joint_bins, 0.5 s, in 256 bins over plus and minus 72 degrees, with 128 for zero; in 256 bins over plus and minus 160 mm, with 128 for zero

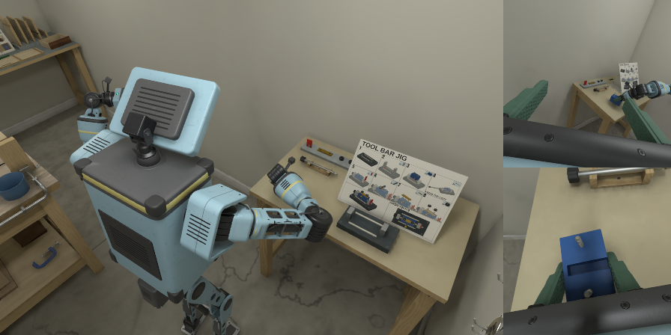R joints 66 46 -79 104 -148 62 62, 541 -215 57, 63 6 -77, 11 -99 1, 56. L joints 13 50 47 114 -66 78 -29, 363 434 424, 68 -72 -9, -73 -69 -1, 110. Torso joints 518. Base. Camera -399 -657 1125, 60 41 -69, 53 -85 -5

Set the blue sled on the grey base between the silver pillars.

134 143 136 138 134 150 147 106 128 128 128 128 128 128 128 255 128 128 128 128
